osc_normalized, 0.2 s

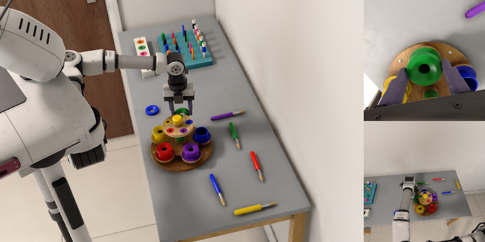R 680 197 102, 0 -1 -100, 80 -60 1, 56. Base. Camera -9 -1046 1334, 36 65 -67, 83 -55 -10

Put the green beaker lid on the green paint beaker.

[-0.041, -0.041, -0.045, 0.000, 0.000, 0.000, 0.15, 0.000, 0.000, 0.000]
